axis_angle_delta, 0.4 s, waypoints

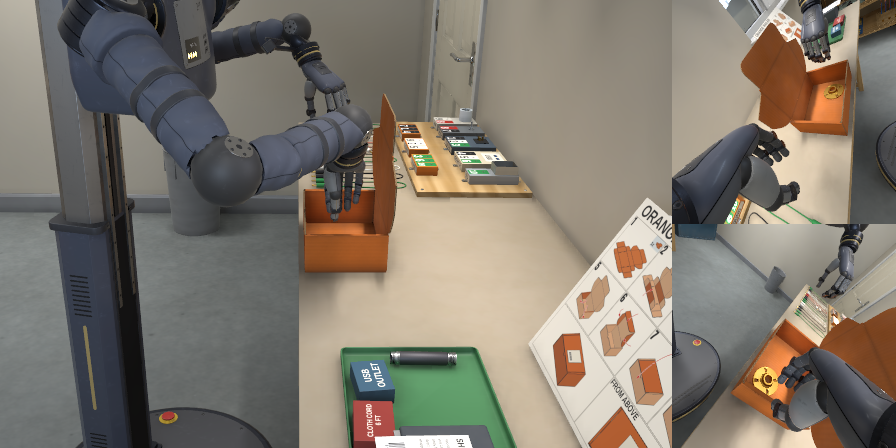R 382 7 970, 0 1 -100, -28 96 1, 24, tips 16 30 123, 21 67 125, 4 69 125, -12 68 121, -28 70 109. L 272 375 1037, 0 1 -100, -85 53 0, 38, tips 15 -20 124, 21 -74 125, 4 -74 125, -13 -74 122, -27 -76 109. Base. Camera 642 -1271 1505, -18 90 -40, 98 21 3

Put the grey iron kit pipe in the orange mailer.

right position: 7.0 -12.9 0.9; rotation: -0.20 -0.01 -0.98 1.3; gripper: 2.6; thumb: -0.1 -0.4 0.2; index: 0.0 0.0 0.1; middle: 0.0 -0.2 0.0; ring: 0.0 0.0 0.0; little: 0.0 0.0 0.0
left position: 0.0 0.0 0.0; gripper: 3.8; thumb: 0.0 0.0 0.0; index: 0.0 -0.1 0.0; middle: 0.0 0.0 0.0; ring: 0.0 0.0 0.0; little: 0.0 0.0 0.0
base: 0.0 0.0 0.0
